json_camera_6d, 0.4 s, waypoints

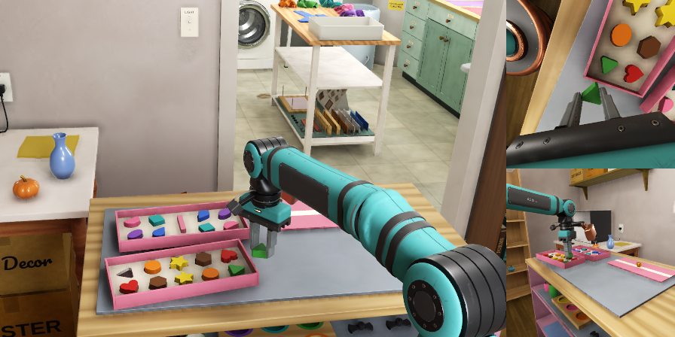R 21 178 1369, -4 90 44, -79 -30 54, 33. Base. Camera 852, 4 -90 -44
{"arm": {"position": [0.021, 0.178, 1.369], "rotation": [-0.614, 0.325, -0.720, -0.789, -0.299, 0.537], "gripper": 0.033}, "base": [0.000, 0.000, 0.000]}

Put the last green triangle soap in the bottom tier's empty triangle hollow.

{"arm": {"position": [-0.147, 0.177, 1.357], "rotation": [-0.633, 0.314, -0.707, -0.773, -0.309, 0.555], "gripper": 0.024}, "base": [0.000, 0.000, 0.000]}
